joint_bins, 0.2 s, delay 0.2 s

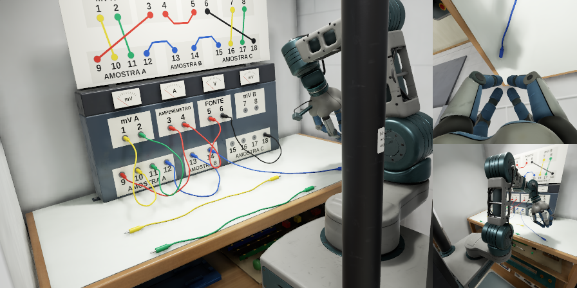R joints 83 -88 8 111 57 56 20, 370 -322 128, -9 -47 -88, 46 -80 39, 20, tips 0 -19 157, 19 0 158, 0 19 158, -19 0 157. Torso joints 582. Base. Camera -341 549 441, 83 -49 -28, -53 -84 -10

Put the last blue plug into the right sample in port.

128 133 138 127 120 127 139 31 128 128 128 128 128 128 128 128 128 128 128 128 128 128 128 128
